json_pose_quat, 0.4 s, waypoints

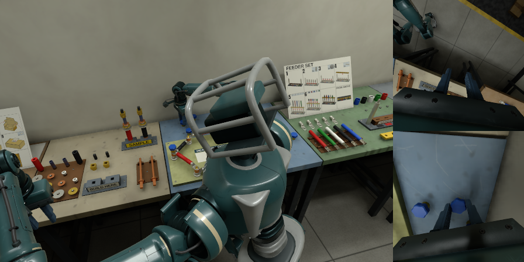R 594 -339 32, 0 0 -100, 93 -38 0, 34. L 371 449 267, 0 -1 -100, 43 90 -1, 33. Base. Camera -190 444 822, 52 -59 -62, -78 -62 -6
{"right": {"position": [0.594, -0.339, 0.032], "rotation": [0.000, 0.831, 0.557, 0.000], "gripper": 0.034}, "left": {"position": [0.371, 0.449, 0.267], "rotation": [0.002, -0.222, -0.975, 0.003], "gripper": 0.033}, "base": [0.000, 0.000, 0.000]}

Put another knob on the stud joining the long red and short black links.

{"right": {"position": [0.582, -0.332, 0.057], "rotation": [0.000, 0.838, 0.546, 0.000], "gripper": 0.022}}
